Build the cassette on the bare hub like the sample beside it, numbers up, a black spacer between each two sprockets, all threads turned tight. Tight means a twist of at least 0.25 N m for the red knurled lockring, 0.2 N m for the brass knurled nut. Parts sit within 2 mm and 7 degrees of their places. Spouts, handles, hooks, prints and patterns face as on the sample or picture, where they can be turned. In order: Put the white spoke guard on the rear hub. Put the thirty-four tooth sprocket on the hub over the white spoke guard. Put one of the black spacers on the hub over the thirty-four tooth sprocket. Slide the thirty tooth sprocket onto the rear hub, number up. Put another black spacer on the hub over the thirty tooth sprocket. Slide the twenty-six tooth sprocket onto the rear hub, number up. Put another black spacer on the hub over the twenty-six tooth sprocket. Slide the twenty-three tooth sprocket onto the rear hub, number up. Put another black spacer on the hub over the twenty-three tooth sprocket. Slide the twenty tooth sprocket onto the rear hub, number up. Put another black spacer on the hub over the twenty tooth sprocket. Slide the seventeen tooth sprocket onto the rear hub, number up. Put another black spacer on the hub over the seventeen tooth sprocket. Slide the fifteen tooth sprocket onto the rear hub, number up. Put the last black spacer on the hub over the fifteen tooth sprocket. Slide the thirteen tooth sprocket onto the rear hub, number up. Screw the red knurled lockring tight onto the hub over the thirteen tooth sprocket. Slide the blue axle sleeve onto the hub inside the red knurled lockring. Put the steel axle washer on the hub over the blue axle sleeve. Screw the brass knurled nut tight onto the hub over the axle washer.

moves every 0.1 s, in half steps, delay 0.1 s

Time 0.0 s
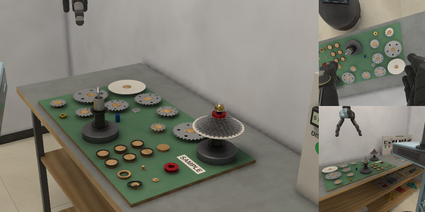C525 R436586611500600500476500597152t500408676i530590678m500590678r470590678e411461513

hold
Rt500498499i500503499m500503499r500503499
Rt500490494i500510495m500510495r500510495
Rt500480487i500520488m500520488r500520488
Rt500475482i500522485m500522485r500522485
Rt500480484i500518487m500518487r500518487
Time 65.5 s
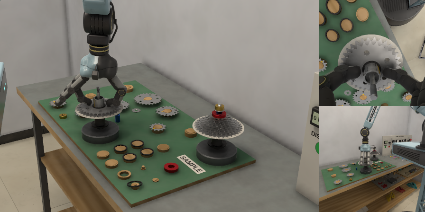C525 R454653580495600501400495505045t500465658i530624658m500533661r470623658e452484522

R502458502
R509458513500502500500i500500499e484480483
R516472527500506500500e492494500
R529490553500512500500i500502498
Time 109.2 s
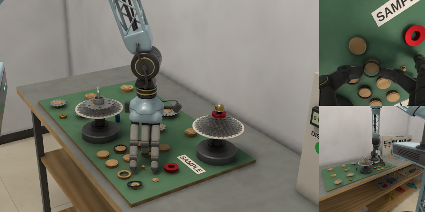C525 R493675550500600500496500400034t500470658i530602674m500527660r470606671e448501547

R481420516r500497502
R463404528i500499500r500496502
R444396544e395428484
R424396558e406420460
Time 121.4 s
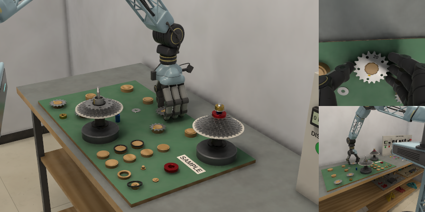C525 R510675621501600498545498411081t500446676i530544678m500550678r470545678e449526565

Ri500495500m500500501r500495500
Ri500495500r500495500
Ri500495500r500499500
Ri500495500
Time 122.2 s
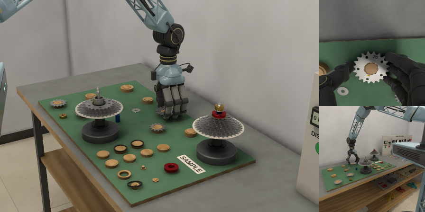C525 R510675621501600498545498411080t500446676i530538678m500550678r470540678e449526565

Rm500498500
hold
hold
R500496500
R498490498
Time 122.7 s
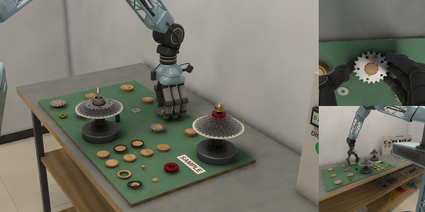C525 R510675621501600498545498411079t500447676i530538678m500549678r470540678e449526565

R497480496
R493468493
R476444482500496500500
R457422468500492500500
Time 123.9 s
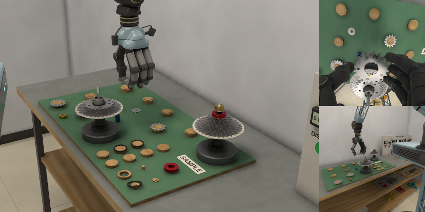C525 R473634594501600499564499423079t500447676i530538678m500549678r470540678e416479542

R402482428498482500500
R419498443496484503500
R441508459498488502500
R467520476
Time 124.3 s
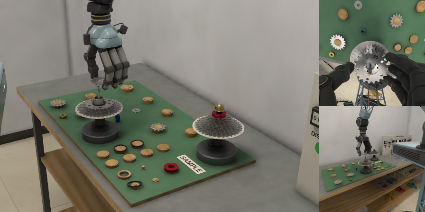C525 R457632583501600499572498430079t500447676i530538678m500549678r470540678e409471534

R485532487
R495544497
R500548500
R500536498
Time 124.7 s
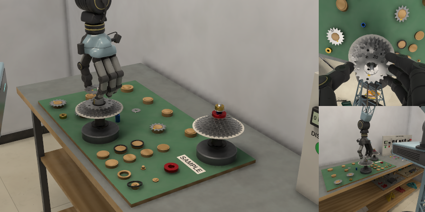C525 R454639581501600499573498431079t500447676i530538678m500549678r470540678e410472536

R500522498
hold
R500502500
hold
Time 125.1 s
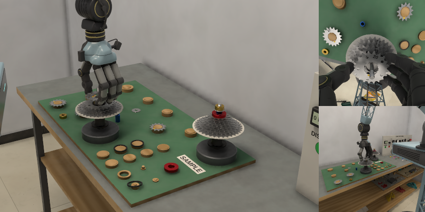C525 R454643581501600499573499431079t500447676i530538678m500549678r470540678e412475539

hold
R504502501491498508500
R507506503487498515500
R507508503490498512500
R502506500
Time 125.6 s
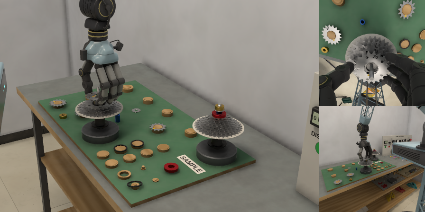C525 R455644581495600493573499432079t500447676i530538678m500549678r470540678e416478542

R497502496
hold
R500502498
R498500498502500498500
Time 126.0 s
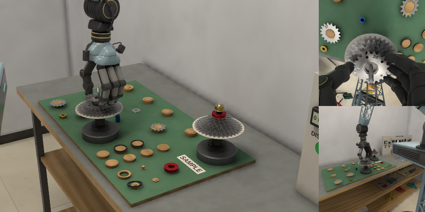C525 R455645581494600493574499432079t500447676i530538678m500549678r470540678e416478542

R497500496503500495500
R497500496507500493500
R498500498509500492500
R500500498509500492500
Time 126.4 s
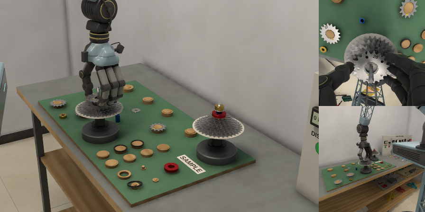C525 R455645580498600496574499432079t500447676i530538678m500549678r470540678e414477541

R500502498507500495500
hold
R500500498502500498500
R500500500
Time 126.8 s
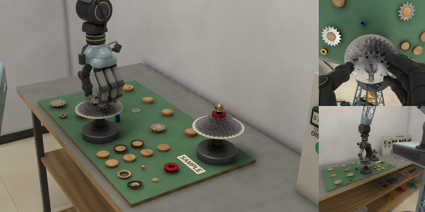C525 R454646580501600500574499432079t500447676i530538678m500549678r470540678e414476540

hold
hold
R500502500
R500504500
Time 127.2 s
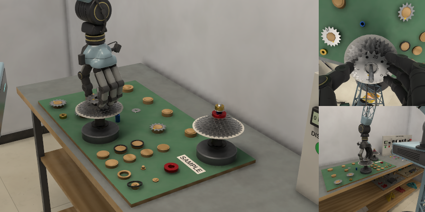C525 R454646580502600500574499432079t500447676i530538678m500549678r470540678e414476540

hold
hold
R500500498
hold
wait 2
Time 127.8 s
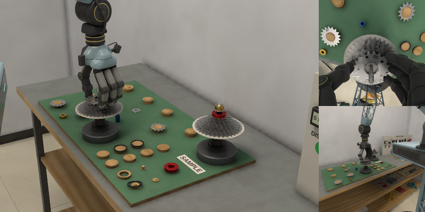C525 R454646580502600500574499432079t500447676i530538678m500549678r470540678e414476540

Rt500502501i500502501m500501500r500501501
Rt500492503i500516503m500510502r500518503
Rt500476504i500555498m500526503r500554497
Rt500465500i500573484m500530501r500572484
Ri500563477m500529497r500553483
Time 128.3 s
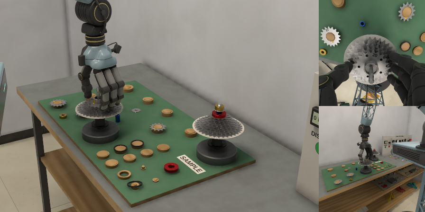C525 R454646580502600500574499432112t500432680i530575681m500567682r470576680e414476540

Rt500484497i500527486r500529484
Rt500493498i500513490m500509498r500516488
Rt500495498i500507494r500510492
Rt500495499r500506495
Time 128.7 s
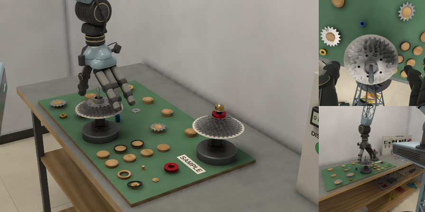C525 R454646580502600500574499432152t500411677i530618662m500589678r470619662e414476540

R500494500t500500499m500496500
R500484500t500506500m500493500
R504468497500504500500t500510500m500491500
R511450494500508500500t500510499m500490499
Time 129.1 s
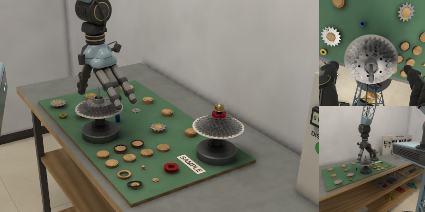C525 R454645580501600500574499432151t500411677i530624657m500586679r470624657e413476539

R520448490500514500500t500509499m500490499
R531460483500520500500t500508499m500490499
R539478480498528502500t500507500m500490500
R544490477498532502500t500507499m500490500
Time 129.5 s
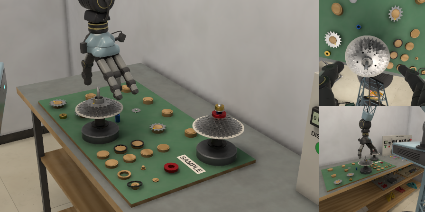C525 R458636578502600500567499425126t500423676i530624657m500572678r470624657e410471533

R546500474500534500500t500507500m500489501
R548508474500534500500t500507499m500489500
R548518474500534500500t500508500m500488500
R548534474500534500500t500509500m500488500
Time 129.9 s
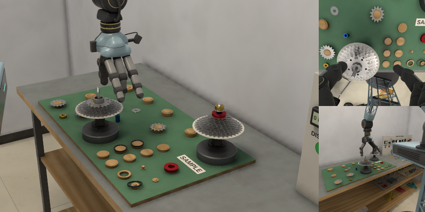C525 R468635573500600500547500412106t500431676i530624657m500560678r470624657e414472533

R545552472500534500500t500509500m500489497
R545570472500534500500t500509500m500489492
R546580474500532500500t500509500m500489487
R542584477500530498500t500509500m500490486
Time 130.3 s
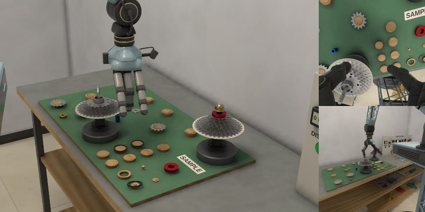C525 R478645568499600499523500403081t500440676i530624657m500544675r470624657e423479539

R533578479500524498500t500509499m500496493
R523568483502518498500t500510494m500496495
R515550491502512500500t500511489
R507530495t500511485m500498498
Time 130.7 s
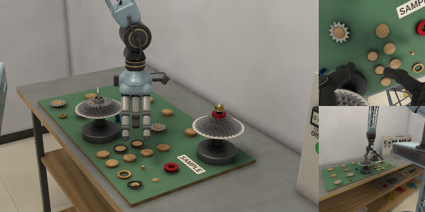C525 R485662564500600499505499400060t500451674i530624657m500535662r470624657e435490546

R500514500t500508489
R498506500t500503494
Rt500501497
Rt500501498
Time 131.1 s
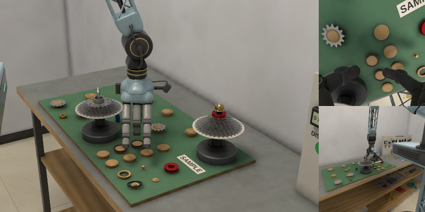C525 R486666563499600500503500400046t500463660i530624657m500533660r470624657e439493547

Rt500500502m500498499
R500506498t500499502m500501500
R500518498t500500501m500499500
R500530500t500502498m500501500
